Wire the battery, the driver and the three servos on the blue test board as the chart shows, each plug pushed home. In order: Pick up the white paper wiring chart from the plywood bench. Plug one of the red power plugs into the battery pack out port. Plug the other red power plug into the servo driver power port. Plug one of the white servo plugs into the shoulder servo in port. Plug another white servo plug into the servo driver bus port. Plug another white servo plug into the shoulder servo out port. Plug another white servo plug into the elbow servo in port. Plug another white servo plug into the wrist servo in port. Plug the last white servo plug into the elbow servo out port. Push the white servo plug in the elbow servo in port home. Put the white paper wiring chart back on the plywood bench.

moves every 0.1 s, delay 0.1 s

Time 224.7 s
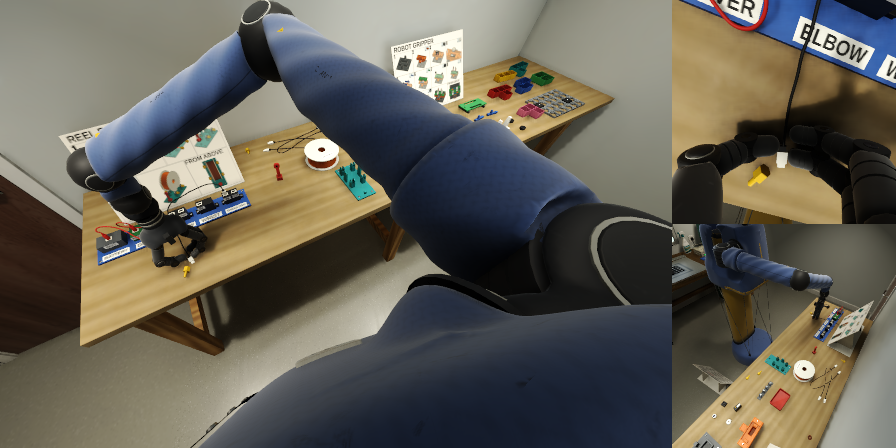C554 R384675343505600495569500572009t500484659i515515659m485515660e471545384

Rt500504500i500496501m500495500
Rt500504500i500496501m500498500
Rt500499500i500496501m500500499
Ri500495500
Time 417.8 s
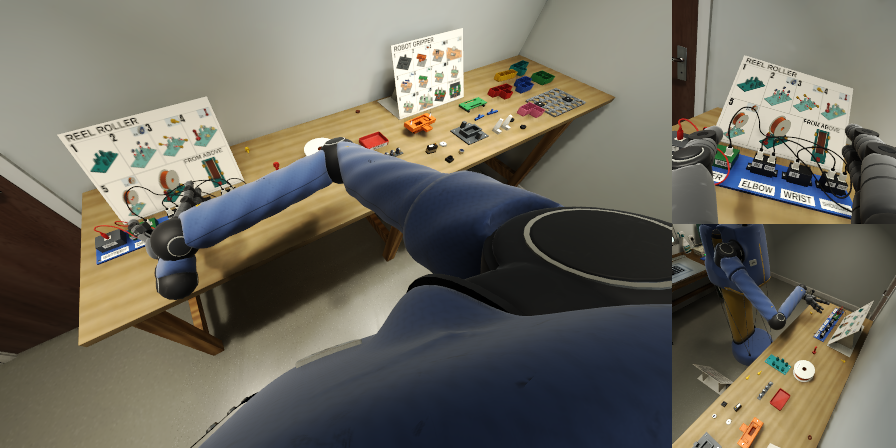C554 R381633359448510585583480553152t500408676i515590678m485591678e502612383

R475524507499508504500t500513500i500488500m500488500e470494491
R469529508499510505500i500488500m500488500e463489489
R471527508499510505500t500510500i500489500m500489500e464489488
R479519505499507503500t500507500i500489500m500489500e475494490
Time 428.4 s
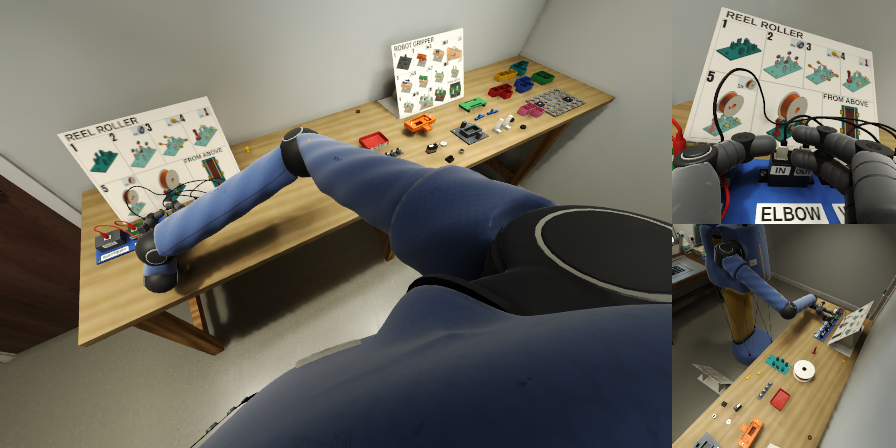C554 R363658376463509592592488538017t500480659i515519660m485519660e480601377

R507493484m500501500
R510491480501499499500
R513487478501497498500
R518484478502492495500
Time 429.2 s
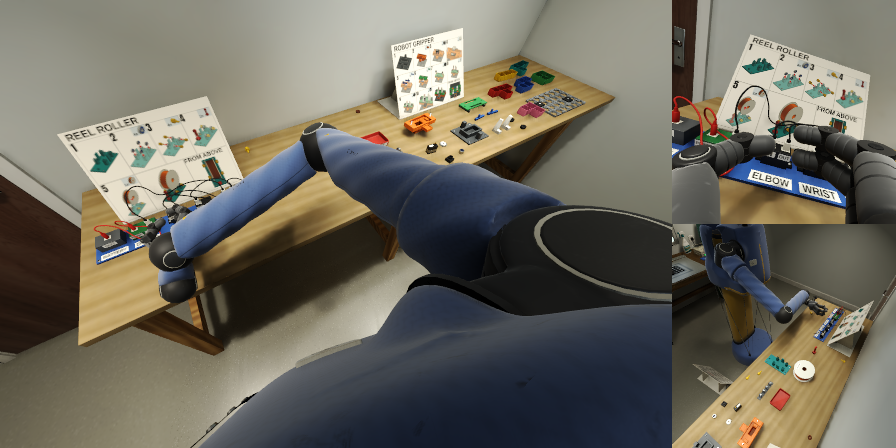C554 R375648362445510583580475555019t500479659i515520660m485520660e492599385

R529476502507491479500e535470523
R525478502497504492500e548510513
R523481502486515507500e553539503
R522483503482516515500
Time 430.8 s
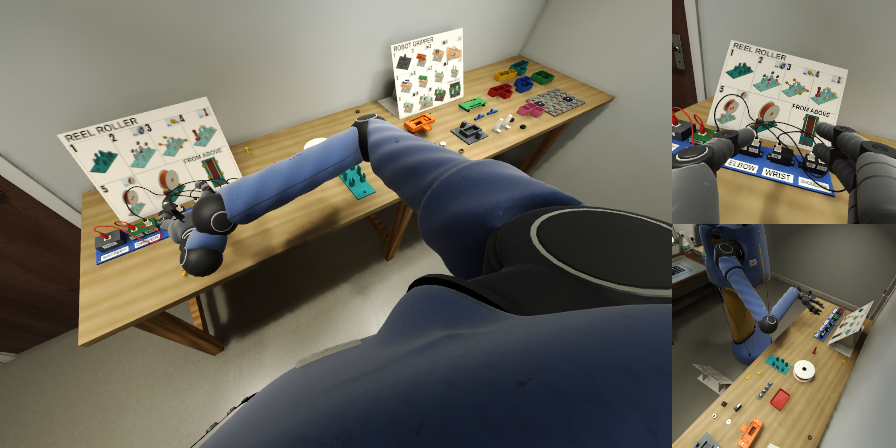C554 R395632364446526580580485558100t500439680i515562681m485562681e522602394

Rt500485497i500512498m500512498
Ri500507498m500507498
hold
Ri500502499 B500500499
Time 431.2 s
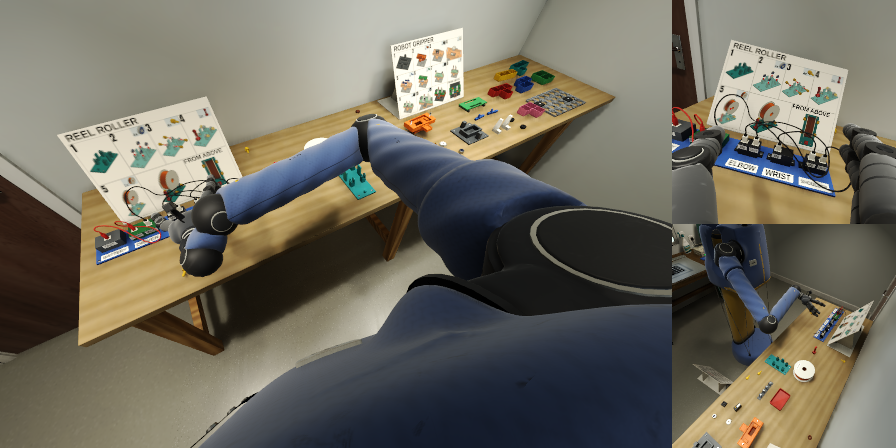C554 R395632364446526580580485558152t500409677i515589679m485589679e522602394

B501500496
B502500489
B504500482
B506499475
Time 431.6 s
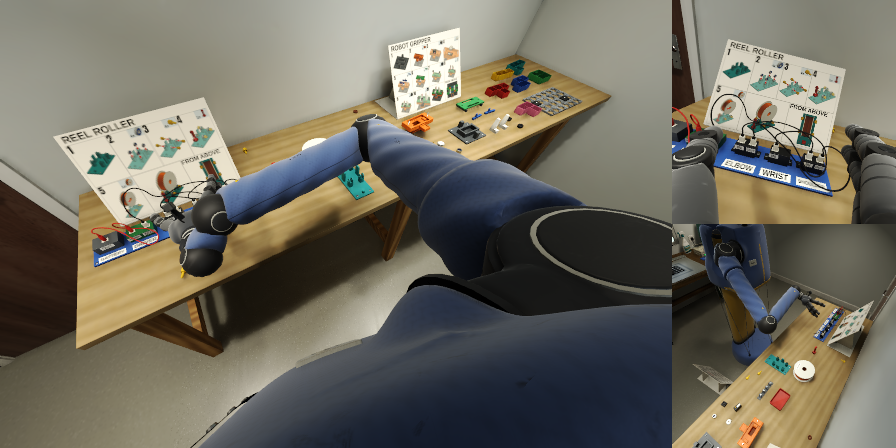C554 R396632364446526580580485558152t500408677i515590678m485590678e522602394

B507499468
B508499462
B510499456
B511499449
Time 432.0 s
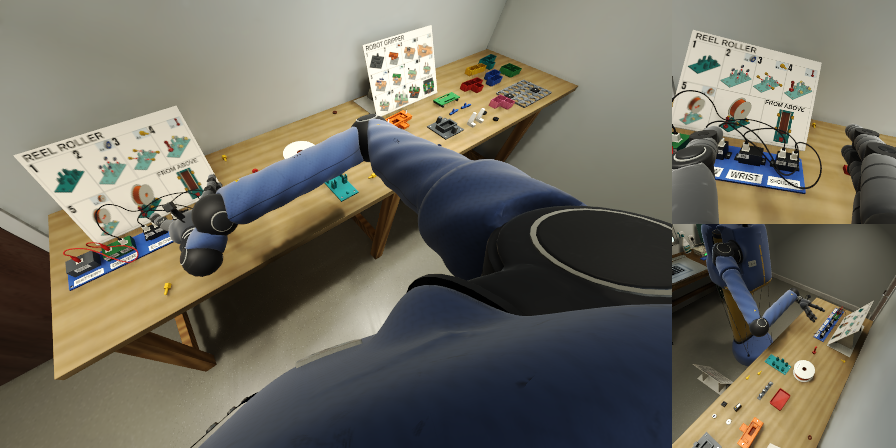C554 R396632364446526580580485558152t500408677i515590678m485590678e522602394

B512499443
B513498439
B514498434
B515498429
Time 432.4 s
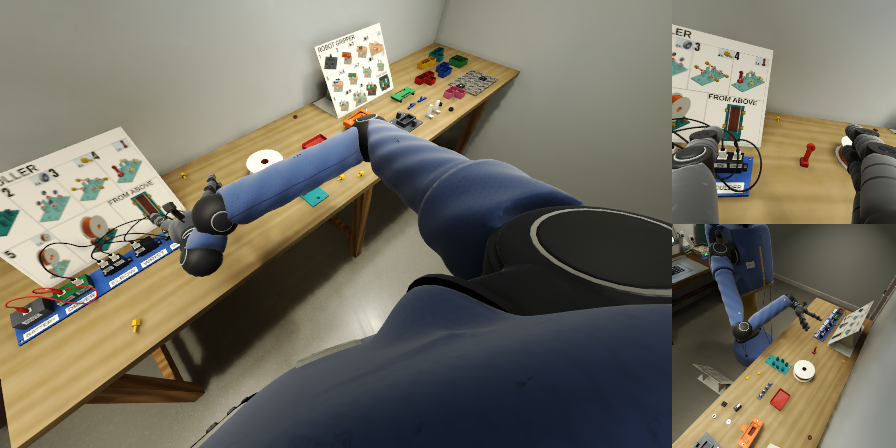C554 R396632364446526580580485558152t500408677i515590678m485590678e523602394

B516498426
B517498422
B518498420
B518497419
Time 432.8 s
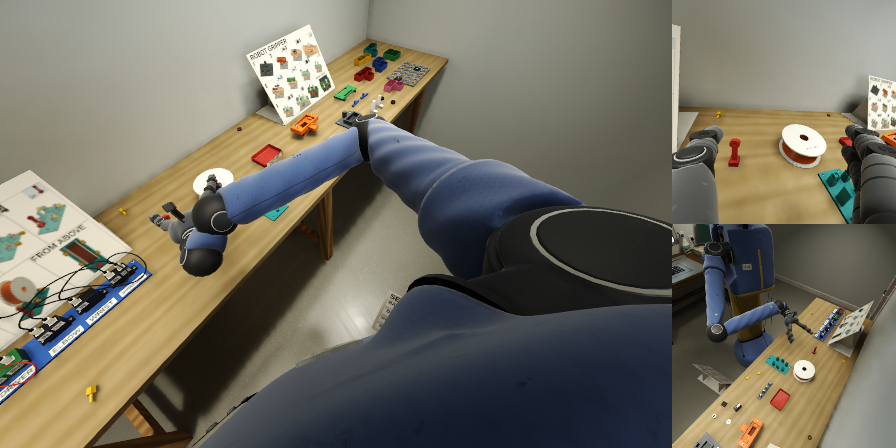C554 R396632364446526580580485558152t500408677i515590678m485590678e522602394

B518497416
B518497415
B518497414
B518497416
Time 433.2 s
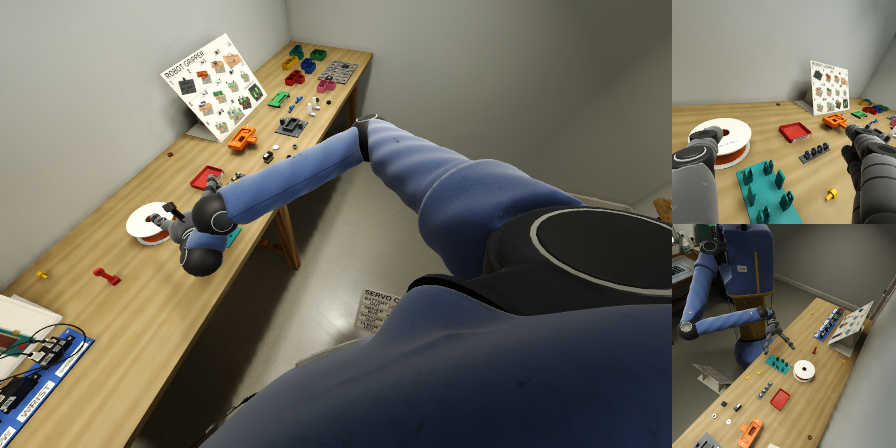C554 R396632364446526580580485558152t500408677i515590678m485590678e523602394

B518498416
B518498418
B517497420
B517497422
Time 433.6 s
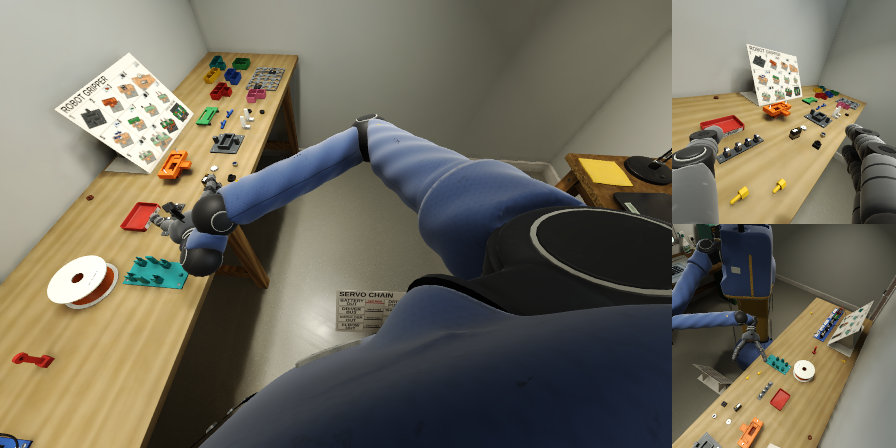C554 R396632364446526580580485559152t500408677i515590678m485590678e522602394

B516498424
B515498429
B515498434
B514499438
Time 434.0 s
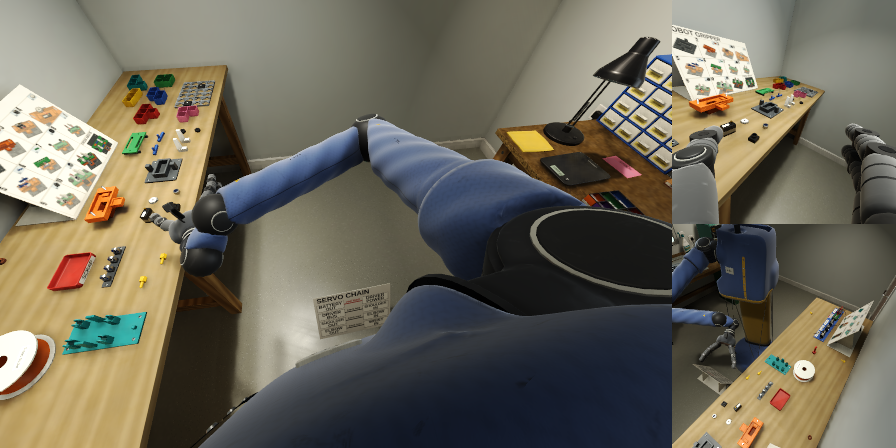C554 R396632364446526580580485559152t500408677i515590678m485590678e522602394

B512499442
B511498449
B510499455
B508499460
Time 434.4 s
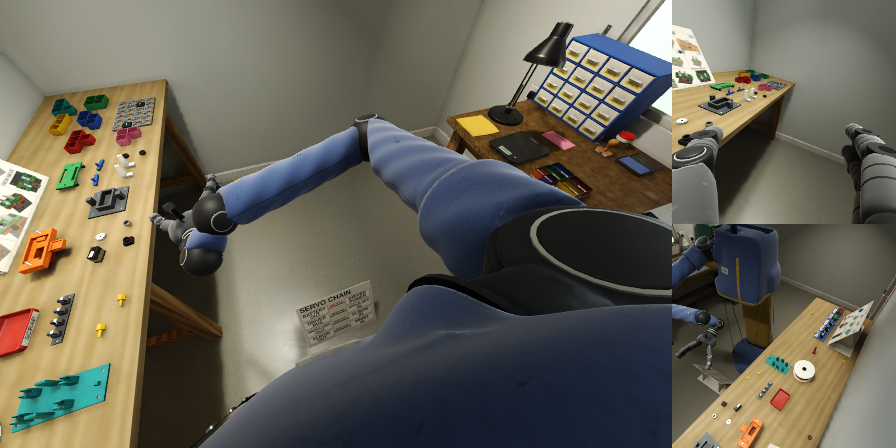C554 R396632364446526580580485559152t500408677i515590678m485590678e522602394

B507499467
B506499474
B504500481
B503500488
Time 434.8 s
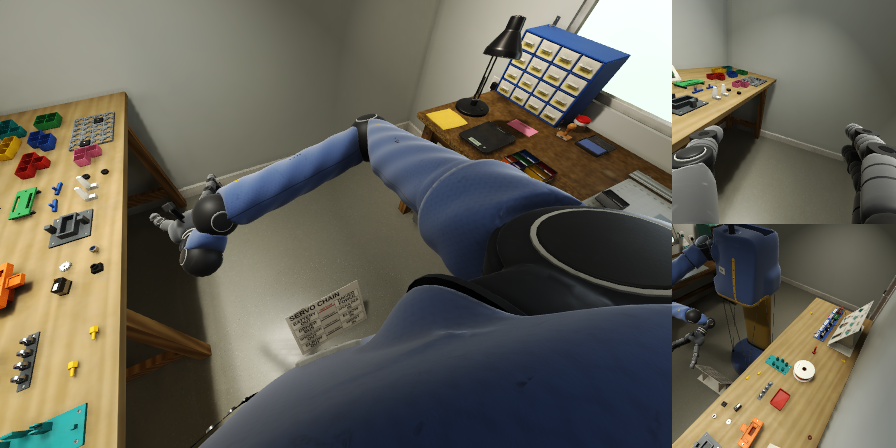C554 R395632364446526580580485559152t500408677i515590678m485590678e522602394

hold
hold
hold
hold
R500500499
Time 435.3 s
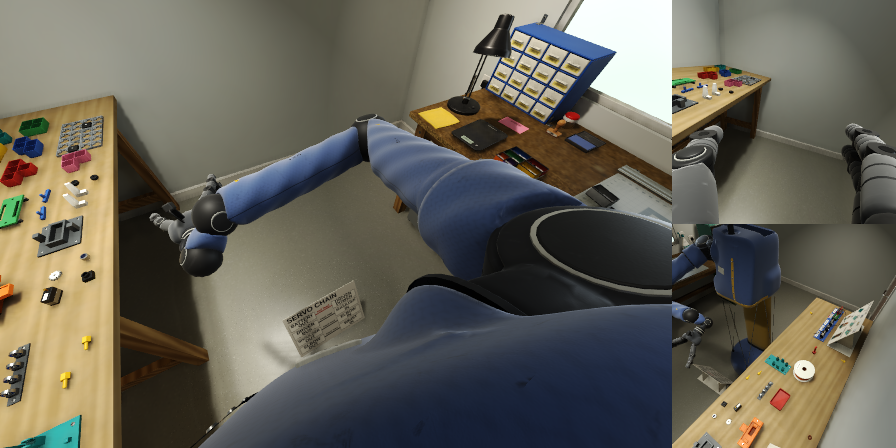C554 R395632364446526580580485558152t500408677i515590678m485590678e522602394

R499505500498500500500
R497511501496500501500
R497518502494500501500
R496524503492499501500
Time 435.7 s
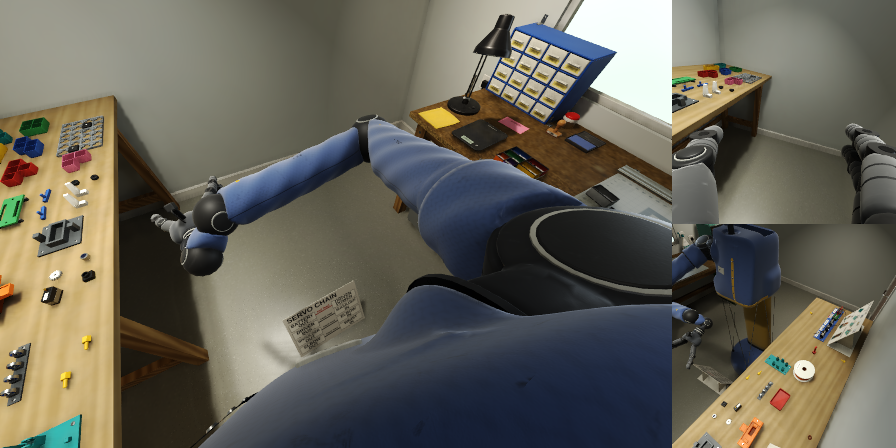C554 R395635365446528579580488559152t500408677i515590678m485590678e522602394

R497532503490500501500e506500501
R498538505487501501500e508502501
R500545505484501502500e509503500
R502549506483502502500e508499500
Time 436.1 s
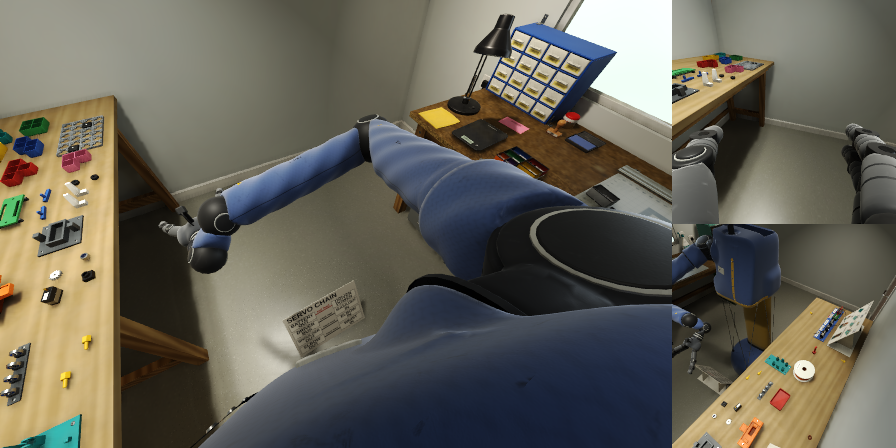C554 R394649367446538575580498559152t500408677i515590678m485590678e524603394

R505555506481504501500e510502501
R509559506479506500500e512505501
R515562506477507500500e512503499
R520564505476509499500e511502500
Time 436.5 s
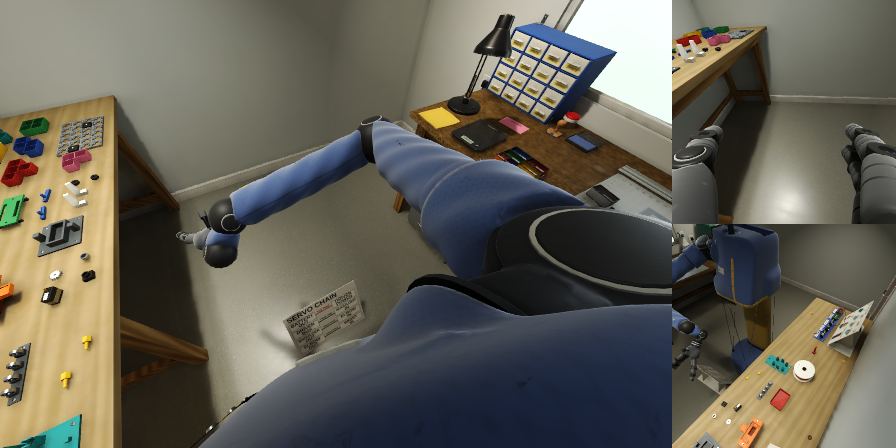C554 R396674369449556565584515552152t500408677i515590678m485590678e527604394

R524565505475512498500e511503500
R530566503474514497500e512503500
R535564502475517497500e512503500
R539561501475519496500e511503500
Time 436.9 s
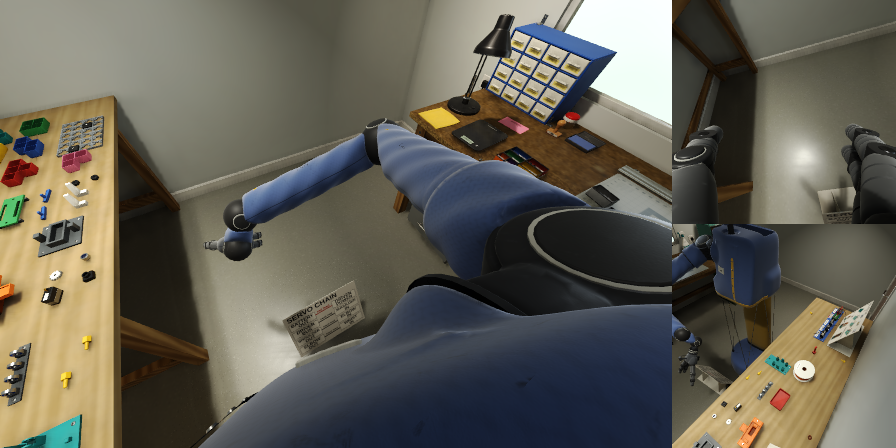C554 R406703371460578548591529528152t500408677i515590678m485590678e532605394

R542557499476521495500e510503500
R546553498477522493500e510503500
R547547497478523493500e510502500
R548542497479524492500e509501500
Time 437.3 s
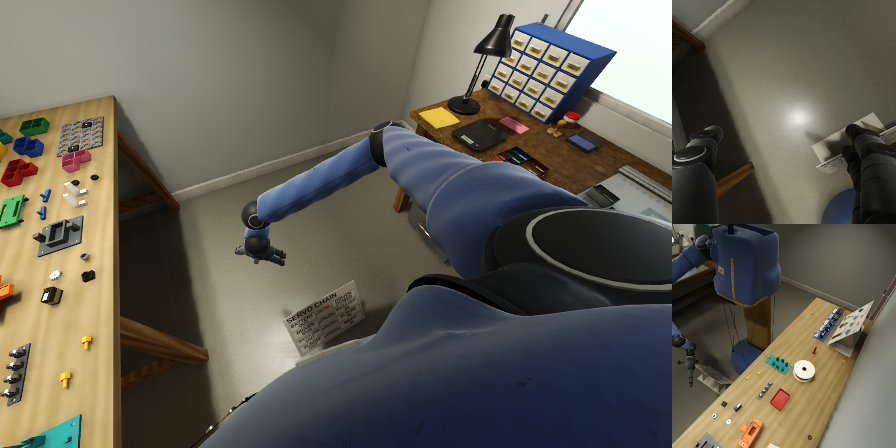C554 R425730371478594527596526489152t500408677i515590678m485590678e536607394

R547537495481524491500e508502500
R546531495483524490500e507502499
R544526494485524490500e507502499
R541521494486523490500e506502499
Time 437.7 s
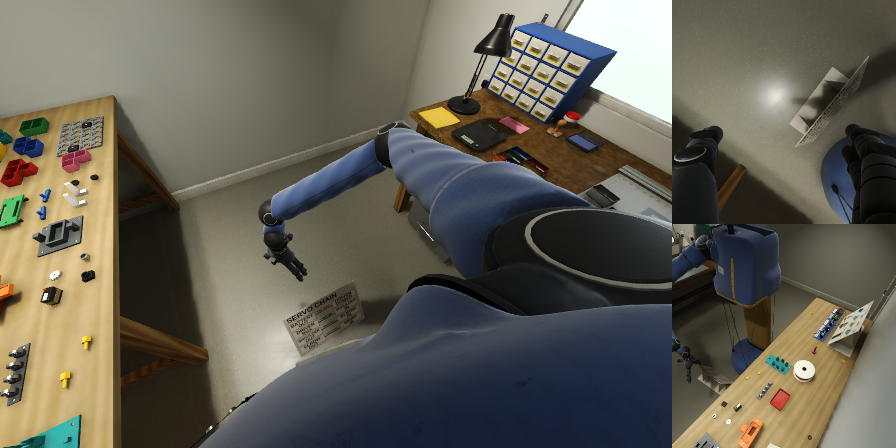C554 R446747369496600504586505450152t500408677i515590678m485590678e540608394

R538517494488521491500e506503499
R532512495490518491500e505503499
R528510495491516492500e503502499
R524507495493514493500e502501500
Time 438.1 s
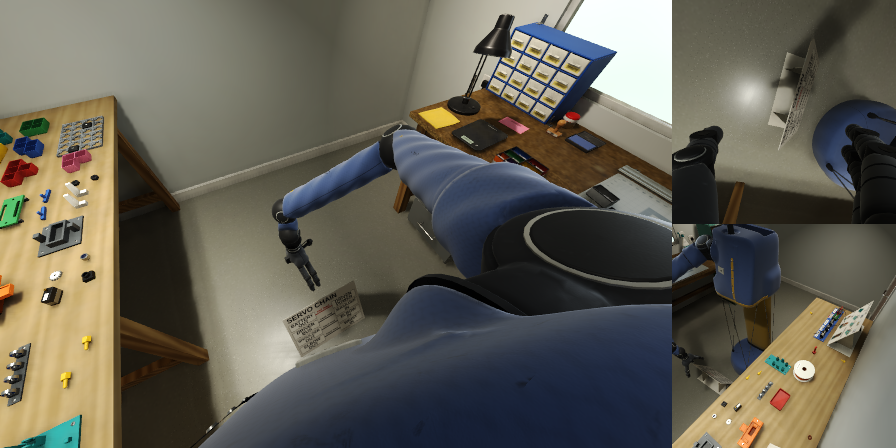C554 R463756366508599485565483426152t500408677i515590678m485590678e544609393

R519504496495511494500e501501500
R515503497496509495500e501503499
R510501498497506496500e500502499
R505500499498503498500e499501499
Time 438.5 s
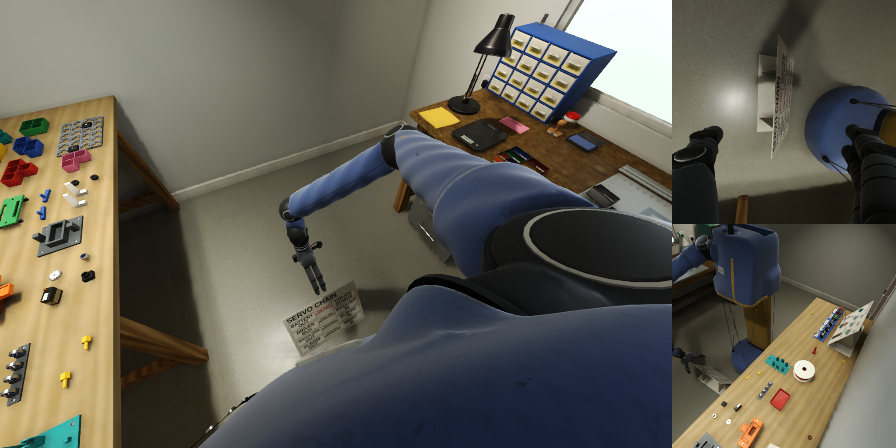C554 R472758364514596475549471417152t500408677i515590678m485590678e545609393

R501499499
hold
hold
hold
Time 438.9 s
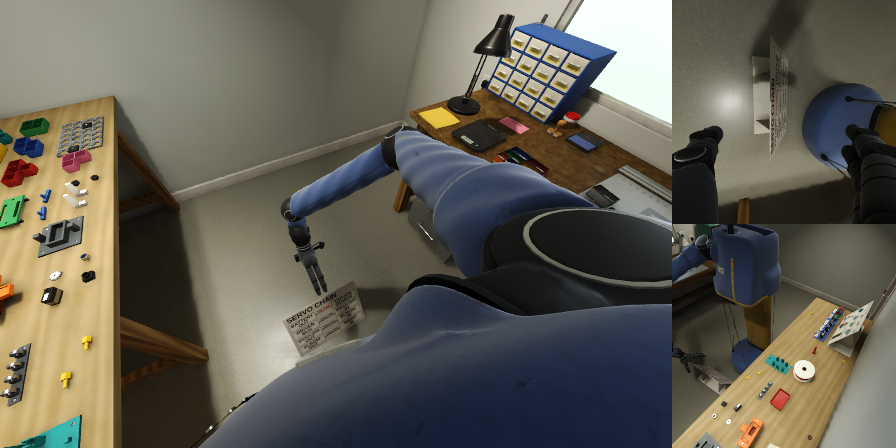C554 R473759364515595473546469417152t500408677i515590678m485590678e546610393

hold
hold
R500499500
R500498501
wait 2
R500499499
R500500499t500502500i500498500m500498500
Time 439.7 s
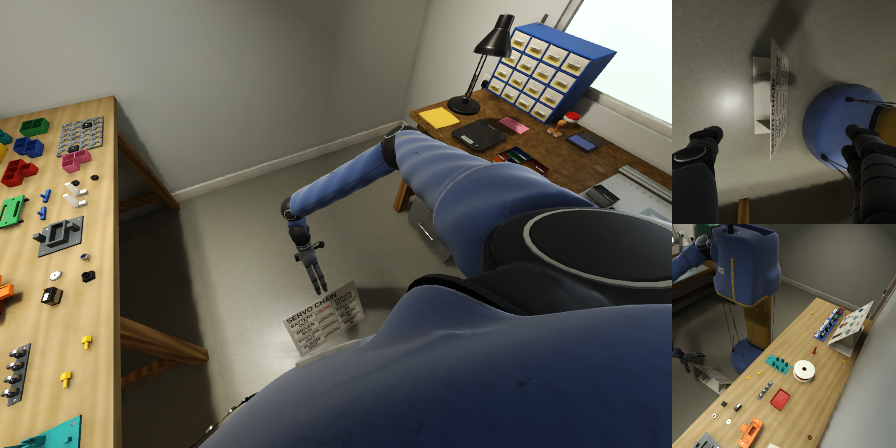C554 R473759365515595473546469417152t500408677i515590678m485590678e546609393

R500510499t500510500i500490500m500489500
R500525499t500512500i500488500m500488500
R500544499t500511500i500489500m500488500
R500561499t500508500i500489500m500489500
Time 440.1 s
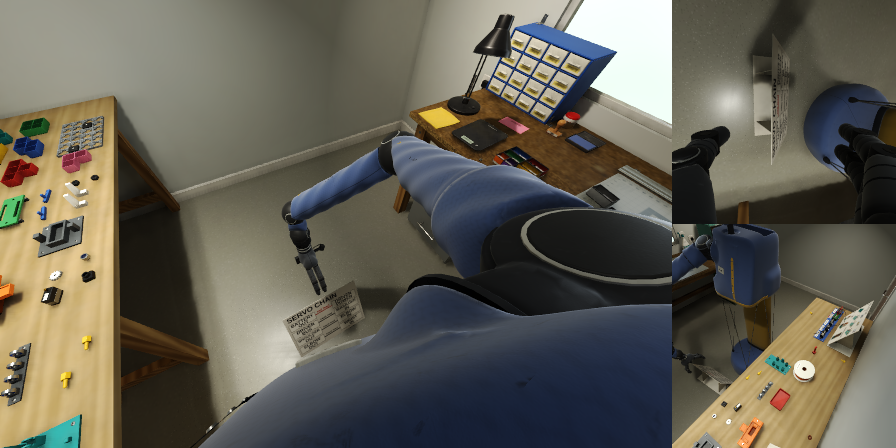C554 R473767365515595472546469417138t500419677i515580678m485579678e544613392

R501570499t500506500i500489500m500488500
R500571499t500506500i500489500m500488500e467543469
R500560500502500500500t500506499i500489500m500488500
R500545500t500507499i500489500m500488500
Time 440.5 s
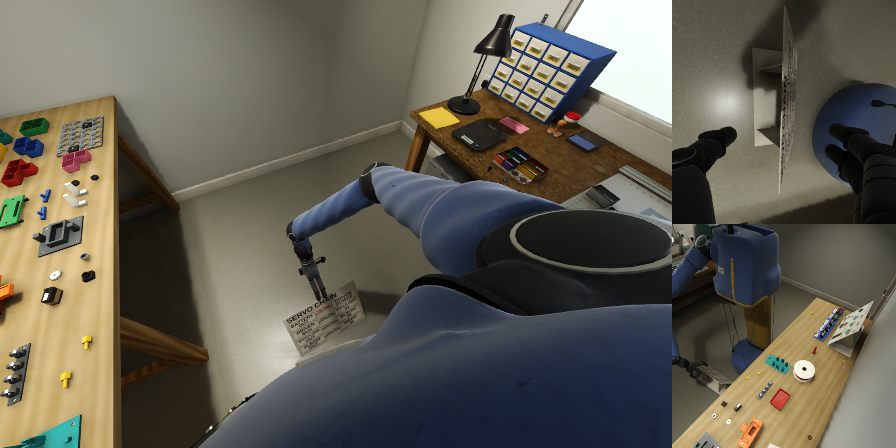C554 R473797364516594471546467417117t500427677i515567678m485565678e532630380

R500529500t500508500i500489500m500488500
R500517500t500509500i500489500m500488500
R500507500t500509500i500488500m500488500
Rt500509500i500488500m500488500
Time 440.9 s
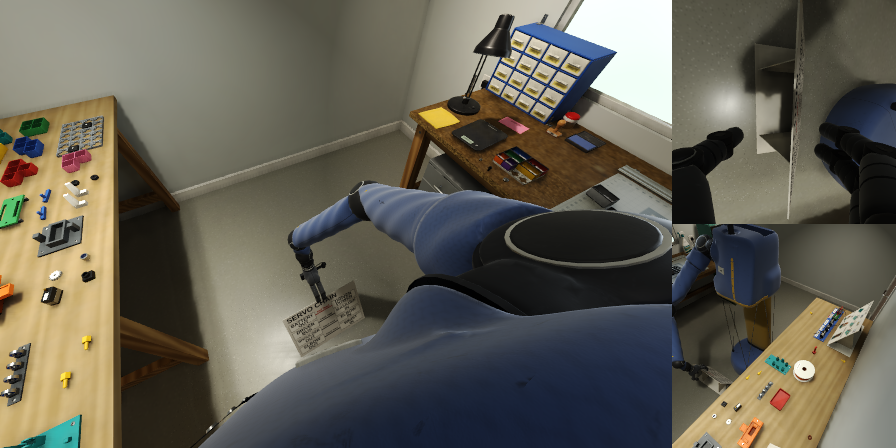C554 R474809365516595472545468417093t500437677i515554678m485551678e524639371

Rt500509500i500488500m500488500
Rt500510500i500488500m500488500
Rt500510500i500488500m500488500
Rt500511500i500489500m500495500
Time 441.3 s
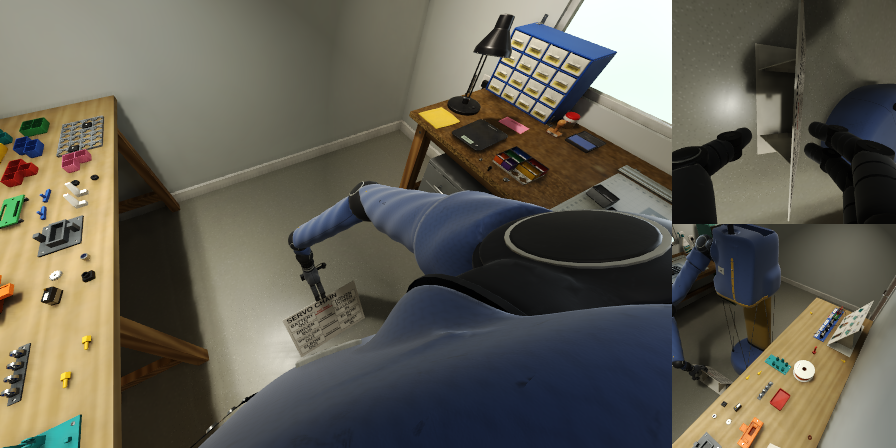C554 R474809365515595473546469417068t500448677i515540678m485537678e524639371

Rt500512500i500494500m500495500
R501503497t500512500i500496500m500498500
R502510492t500512500
R504518487500499500500t500507498i500493498m500493498
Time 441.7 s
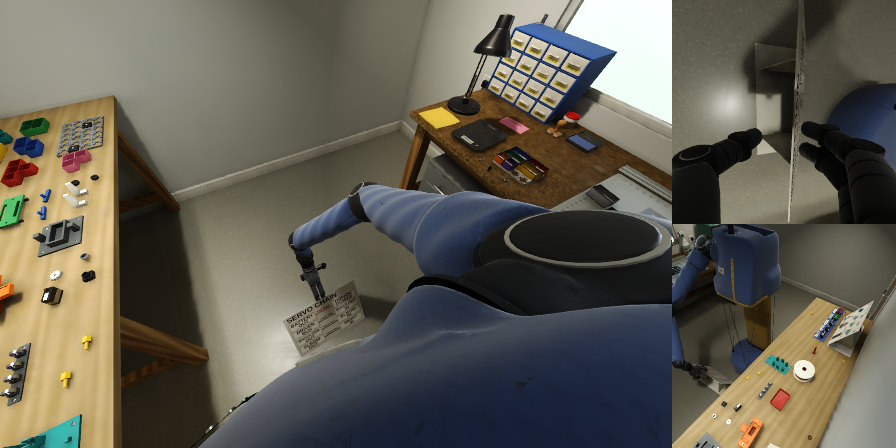C554 R474810364515595473545469417047t500462677i515531678m485531678e524640371

R505524484t500503500i500499500m500499500
R507527483501499500500t500502500i500501500m500501500
R508528483501498500500m500503501
R506522486
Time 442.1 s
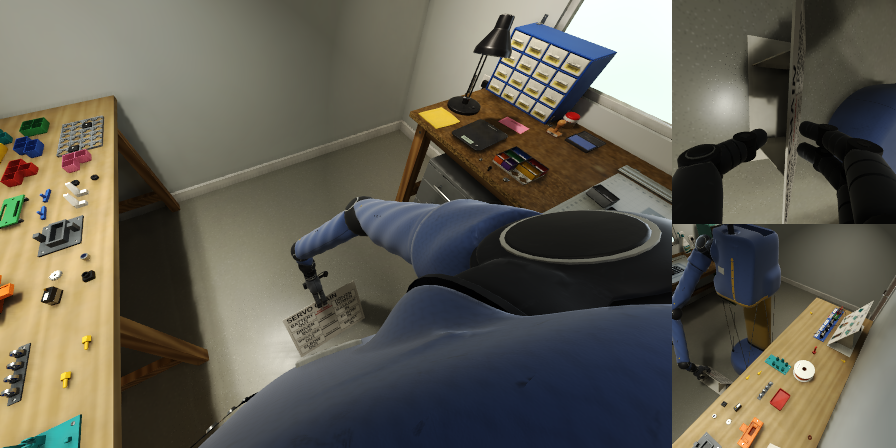C554 R477821357516595473547468417040t500467676i515529678m485529678e521647363

R504514492
R502506496
hold
hold
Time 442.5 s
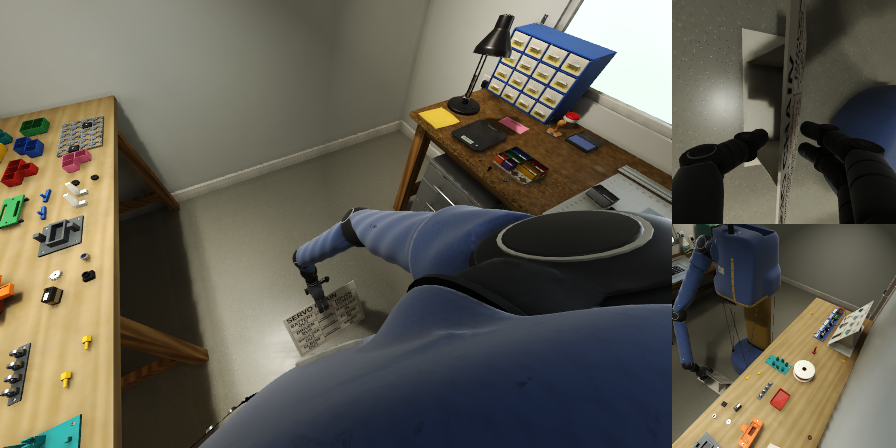C554 R478827354516595473548469418040t500468676i515530678m485530678e518652357

R500499500t500501500i500499500m500499500
Rt500505500i500495500m500495500
hold
Rt500505500i500495500m500495500
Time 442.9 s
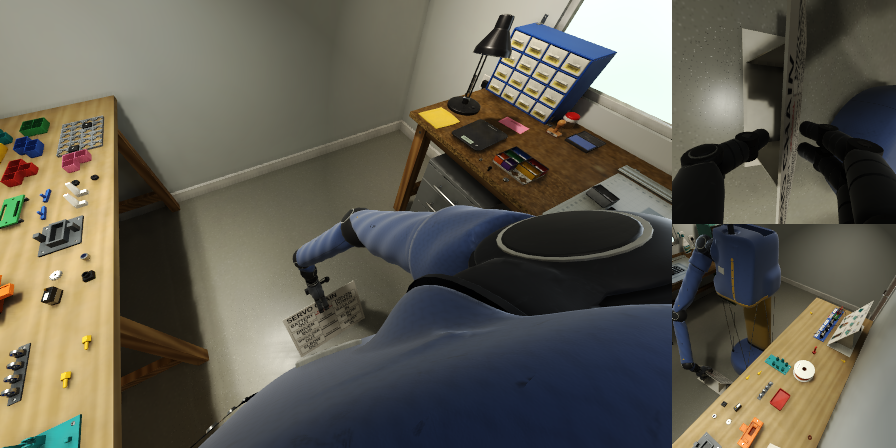C554 R478828354516595473548469418035t500471676i515528678m485528678e518652357

Rt500505500i500495500m500495500
Rt500505500i500495500m500495500
Rt500505500i500495500m500495500
Rt500505500i500495500m500495500
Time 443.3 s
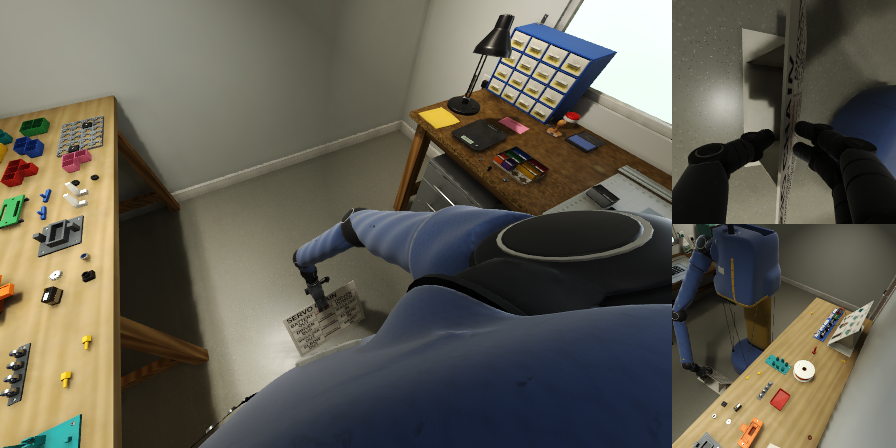C554 R478828354516595473548469418023t500477676i515522678m485522678e518652357

Rt500505500i500495500m500495500
Rt500505500i500495500m500495500
Rt500505500i500495500m500495500
Rt500505500i500495500m500495500
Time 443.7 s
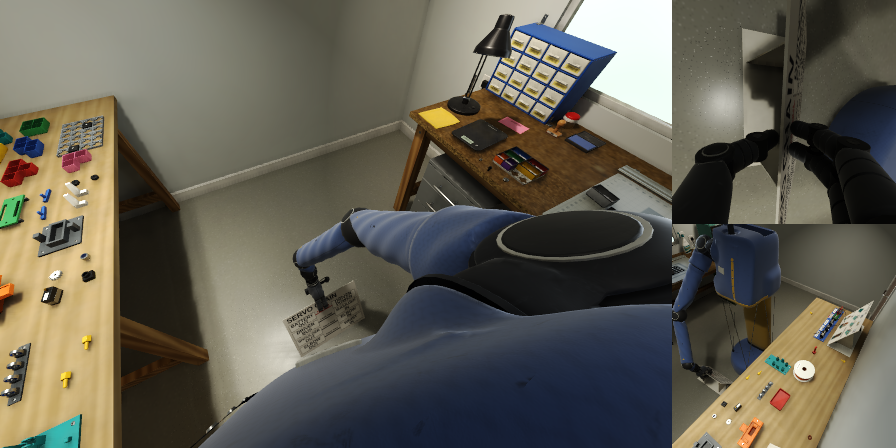C554 R478828354516595473548469418011t500483676i515517678m485517678e518652357

Rt500505500i500495500m500499500
Rt500505500i500501500
Rt500505500i500501499
Rt500500499i500498499m500498499
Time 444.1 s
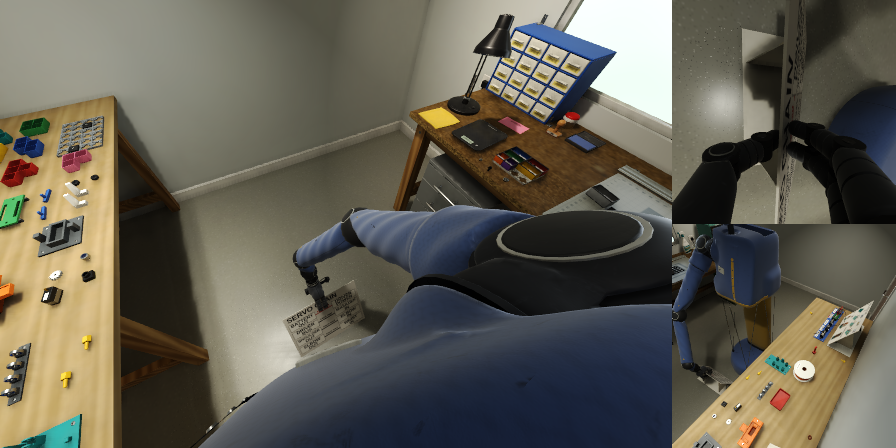C554 R478827354516595473548469418004t500489676i515515679m485516679e518652357

Rt500506497i500491497m500492497
Rt500514492i500484494m500484494
Rt500524486i500478490m500478490
Rt500524486i500479491
hold
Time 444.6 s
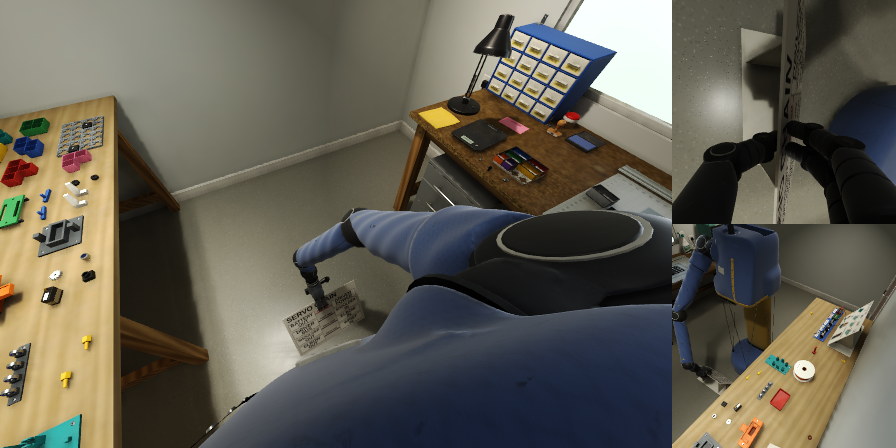C554 R478828354516595473548469418000t500491675i515512677m485512677e518652357

hold
R502496496
R505493491
R509490484
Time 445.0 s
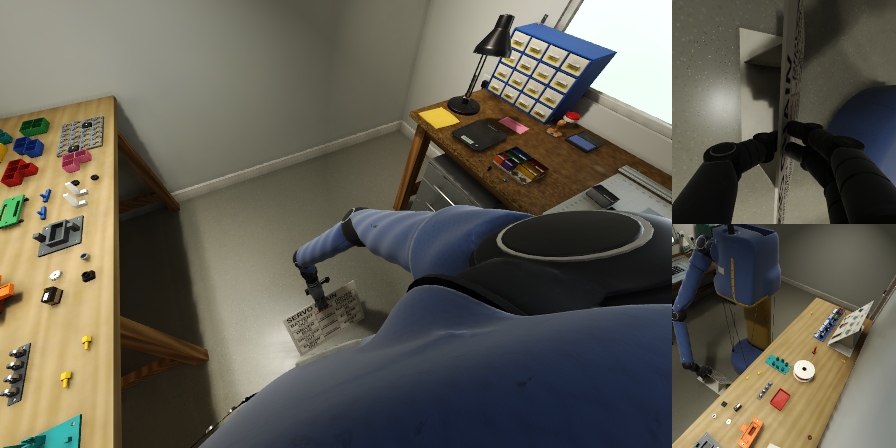C554 R479827353516595473548468418000t500491675i515511677m485511677e519652357

R512487478
R515487474
R515488473
R513486476
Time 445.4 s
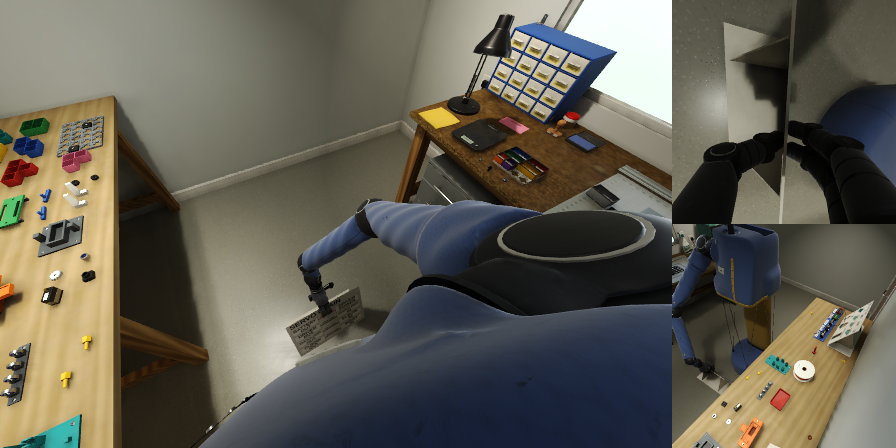C554 R484822344516595474548469418000t500492674i515511677m485511677e529649363

R510482481
R506472489e517485517
R501461495e516478522
R497447498e520471526
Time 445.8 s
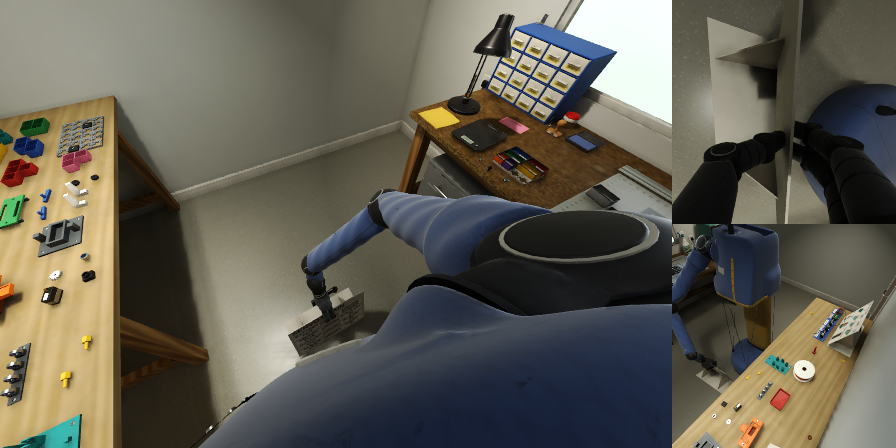C554 R488813337516595474548470418000t500492674i515511678m485512677e539645369

R495433499e521464530
R492424500e519460531
R490422499e515461528
R489423498e510462524
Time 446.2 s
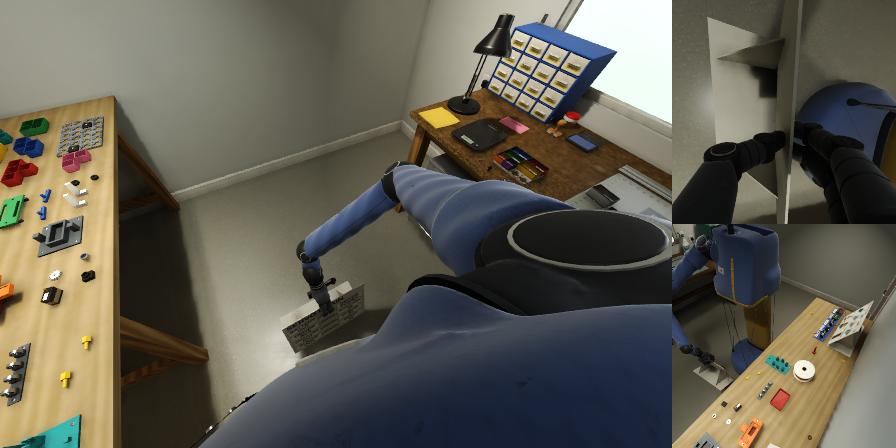C554 R485784337515596475548471417000t500492674i515511678m485512677e548630381

R487423499e507462522
R487423499t500522488i500479490e504462521
R487424498e502463519
R487423499e500462518
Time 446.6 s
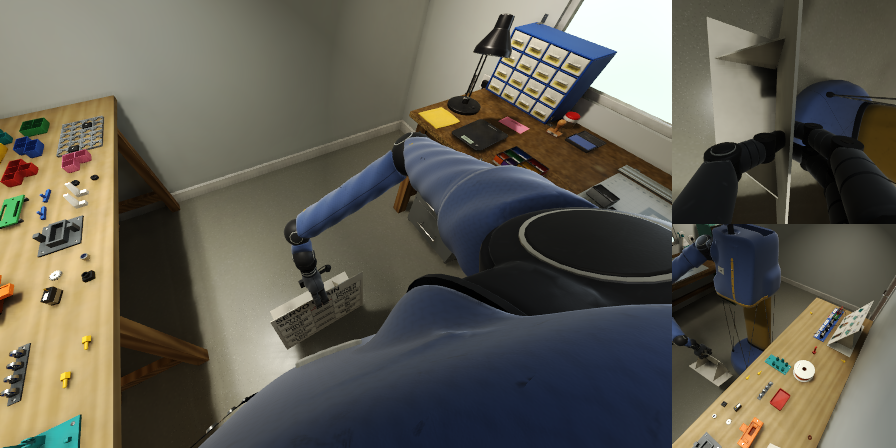C554 R481751337515596475548471417000t500492674i515511678m485512677e553613392

R487423498e499462517
R487423498e497461516
R487423498e496460515
R486422499499500499500e494460513
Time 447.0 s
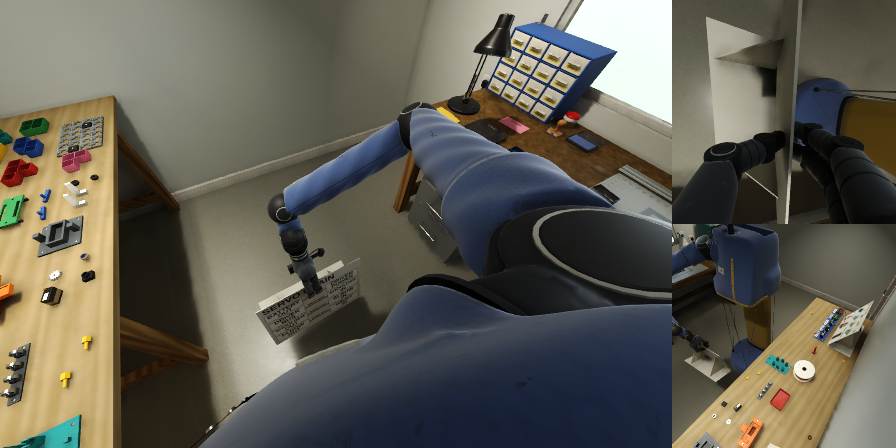C554 R476718336515596475548471417000t500492674i515511678m485512677e553597399

R487423499e493458512
R487422498e492457511
R486422498e491456510
R486422498e490456508
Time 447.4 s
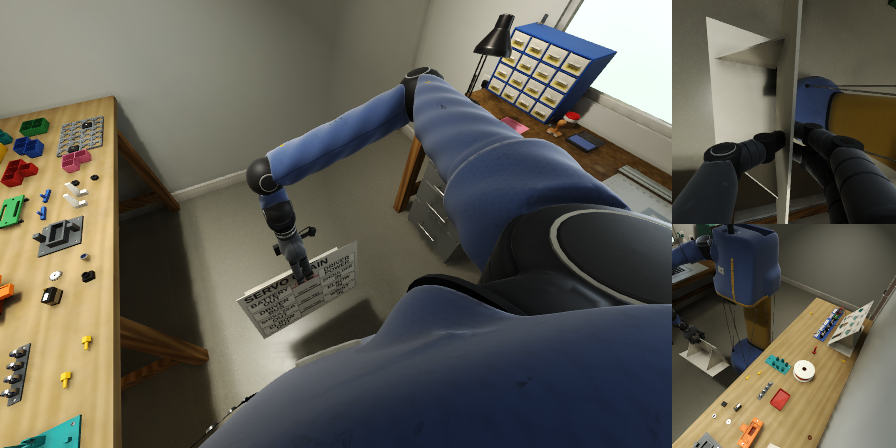C554 R471685336514596475548471417000t500492674i515511678m485512677e551579404

R487422498e492452507
R487422498e491449505
R486422498
R485422498e491436502
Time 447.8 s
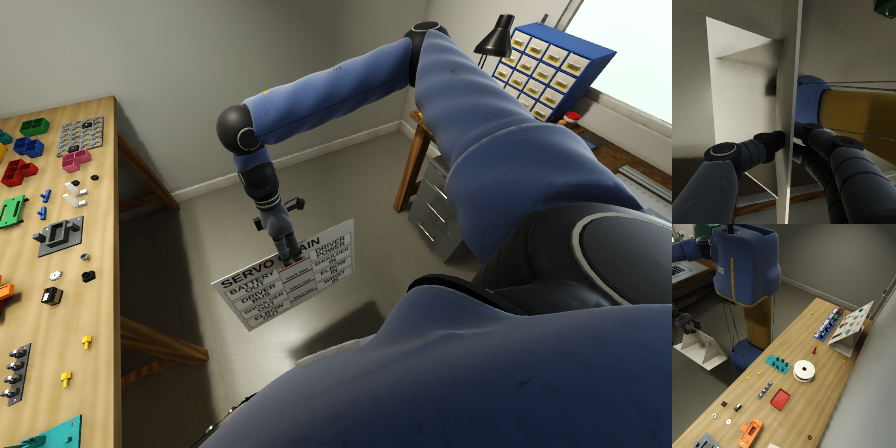C554 R466653336515596475548471417000t500492674i515511678m485512677e547559407

R486421498498500499500e494430497
R486421498e497433494
R486420498e498435491
R486420498e498434487
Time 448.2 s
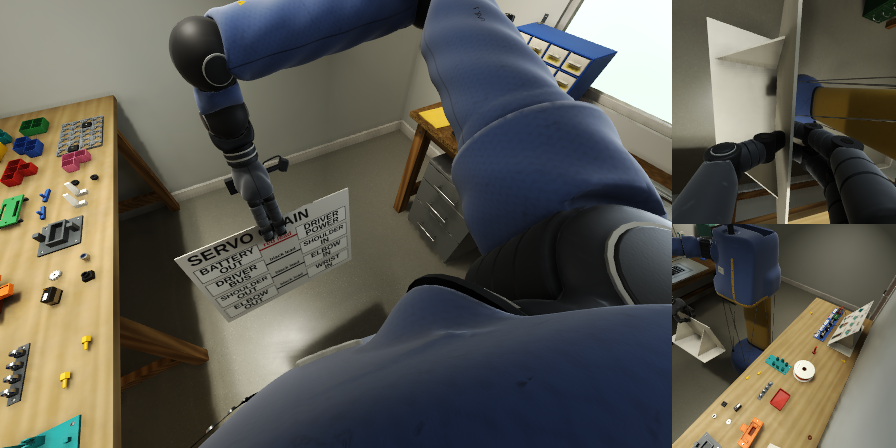C554 R461619335515595474548470418000t500492674i515511678m485512677e544530406

R486420498e499435484
R487430497e502437481
R490446498e504439478
R493464498e505451480
